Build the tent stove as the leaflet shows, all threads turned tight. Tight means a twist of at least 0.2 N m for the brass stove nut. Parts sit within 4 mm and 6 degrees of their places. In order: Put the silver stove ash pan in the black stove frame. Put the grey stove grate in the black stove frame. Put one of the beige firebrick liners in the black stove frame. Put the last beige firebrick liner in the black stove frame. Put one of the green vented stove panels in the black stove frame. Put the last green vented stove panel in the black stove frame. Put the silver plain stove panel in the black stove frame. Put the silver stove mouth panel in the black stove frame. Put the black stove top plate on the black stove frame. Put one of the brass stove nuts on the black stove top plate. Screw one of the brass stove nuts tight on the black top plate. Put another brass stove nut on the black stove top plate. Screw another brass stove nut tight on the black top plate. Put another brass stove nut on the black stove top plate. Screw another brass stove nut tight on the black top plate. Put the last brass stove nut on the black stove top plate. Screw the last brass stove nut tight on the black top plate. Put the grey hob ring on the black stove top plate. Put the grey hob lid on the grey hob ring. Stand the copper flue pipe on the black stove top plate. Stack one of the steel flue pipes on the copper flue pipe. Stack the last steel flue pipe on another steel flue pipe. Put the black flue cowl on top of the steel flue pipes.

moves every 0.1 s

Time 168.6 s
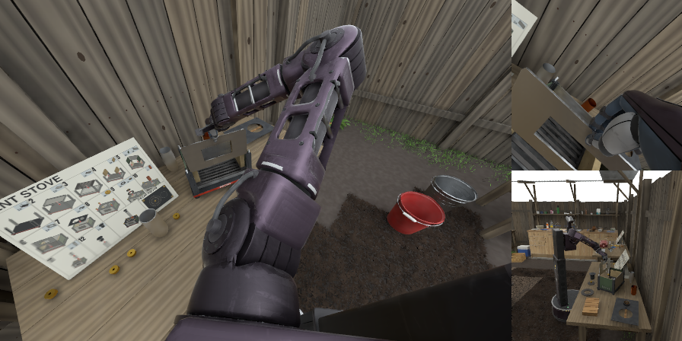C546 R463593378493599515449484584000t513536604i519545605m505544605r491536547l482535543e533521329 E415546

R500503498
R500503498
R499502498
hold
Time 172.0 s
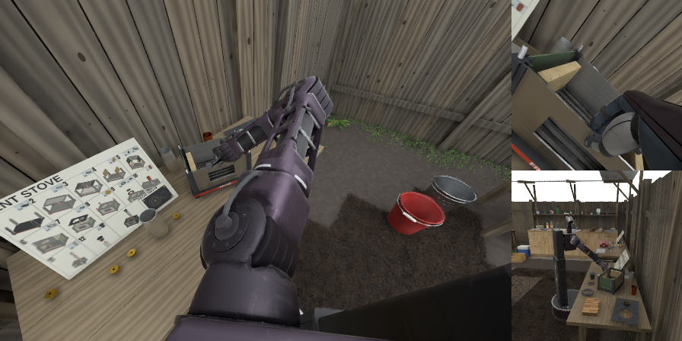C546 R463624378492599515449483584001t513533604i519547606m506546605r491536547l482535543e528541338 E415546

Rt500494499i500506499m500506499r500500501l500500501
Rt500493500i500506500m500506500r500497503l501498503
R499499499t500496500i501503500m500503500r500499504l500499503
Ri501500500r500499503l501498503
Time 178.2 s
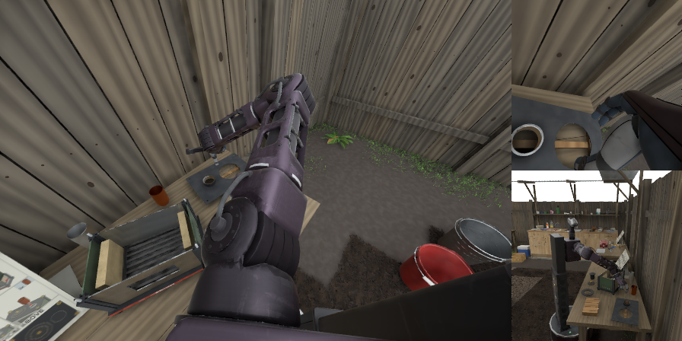C546 R459620382500600507491493599052t513507604i520572605m505572605r492534555l482533550e520541341 E415546

R491527507492537500500
R492527507492536501500
R492528507493536502500
R492528507493536503500
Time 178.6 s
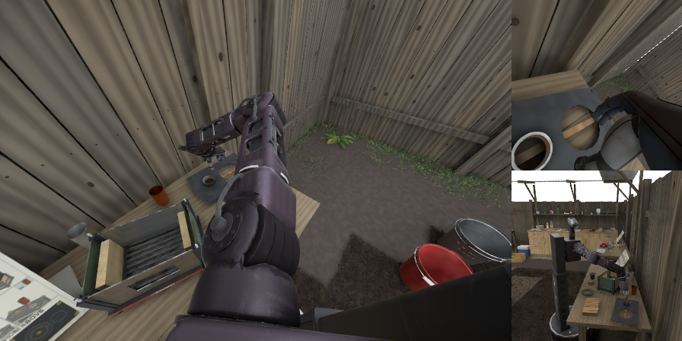C546 R456629384499600497533503594052t513507604i520572605m505572605r492534555l482533550e506551345 E415546

R492530507494535504500
R492530507495532504500
R494526506496525503500
R495519505498516502500
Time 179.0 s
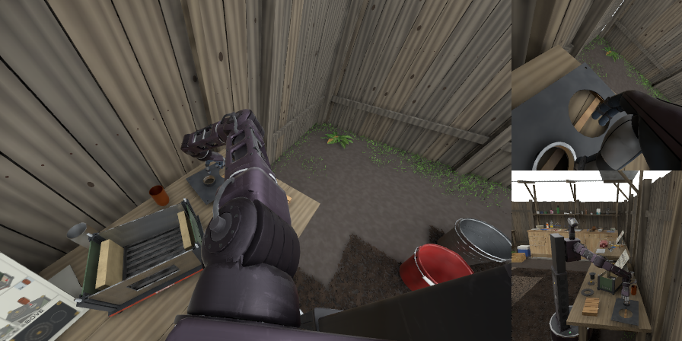C546 R453641387492599490569513571052t513507604i520572605m505572605r492534555l482533550e493562344 E415546

R497510503499508501500
hold
hold
R501499499
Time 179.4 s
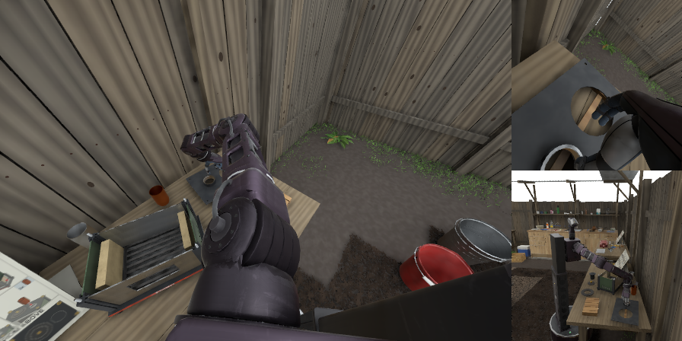C546 R452644388490599490574514566052t513507604i520572605m505572605r492534555l482533550e490564344 E415546

hold
hold
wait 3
R501508499
R501518500
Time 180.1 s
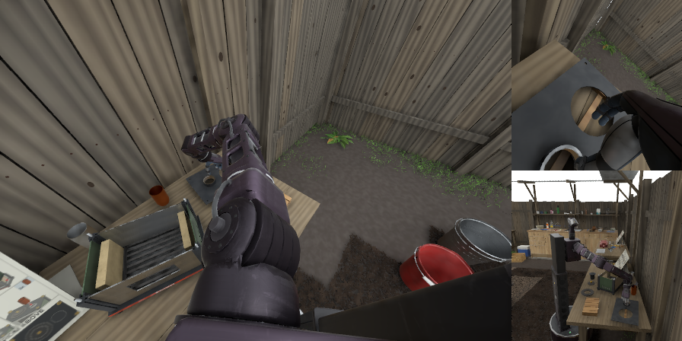C546 R453646388490599490574514566052t513507604i520572605m505572605r492534555l482533550e490565344 E415546

R501527500
R500529500
R501525499
R501517499
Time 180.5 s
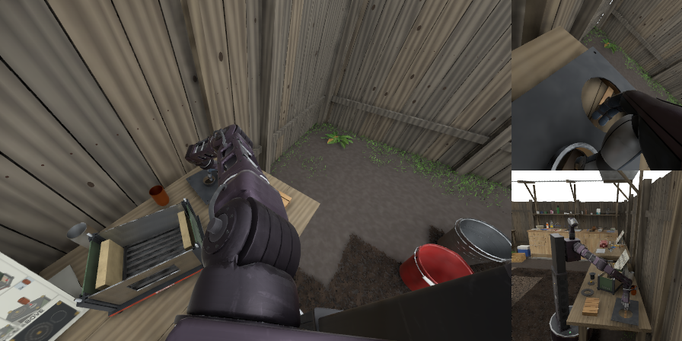C546 R453655388490599490574514566052t513507604i520572605m505572605r492534555l482533550e485571341 E415546

R501508499501500501500
hold
hold
hold
Rt500506500i500494500m500495500
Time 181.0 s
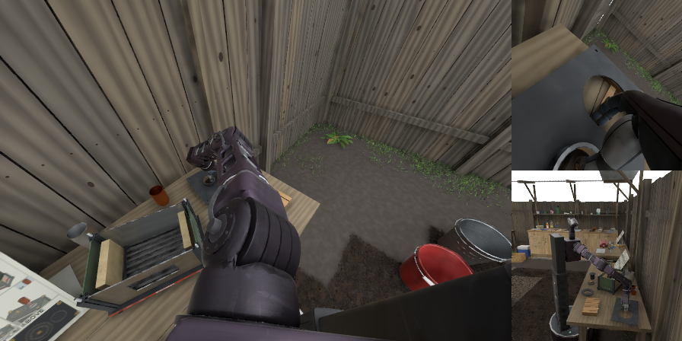C546 R453657389489599491574514566052t513507604i520572605m505571605r492534555l482533550e485572341 E415546

hold
Rt500506500i500494500m500495500
Rt500505500i500495500m500495500
Ri500495500m500495500
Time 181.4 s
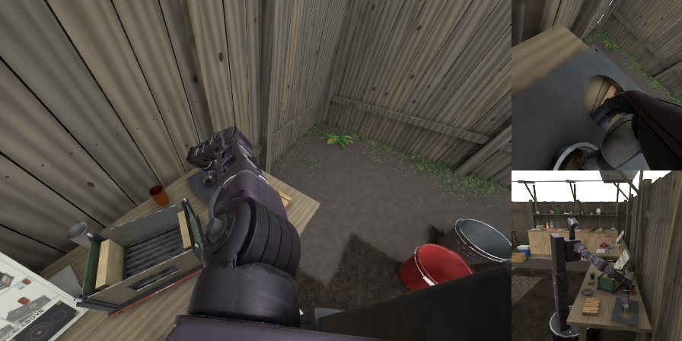C546 R453658389489599491574514566039t513513604i520565605m505565605r492534555l482533550e485572341 E415546

Rt500504500i500495500m500495500
R500499499t500499500i500495500m500496500
Rt500505500i499498500m500498500
Rt501519496i499492498m500492497r500500498l500501499
Rt503532490i498486497m500487495l500500498
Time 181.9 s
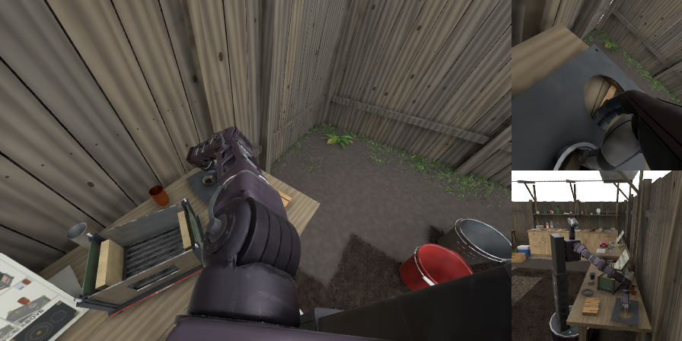C546 R453658388489599490574514566032t512516604i520561605m505561605r492534554l482533549e485572341 E415546

Rt504534488i498484496m499484494r500500497
Rt504534487i498481495m499482493l501500498
Rr500500498l501501498
Rr500500498
Rr500500498l500500498
hold
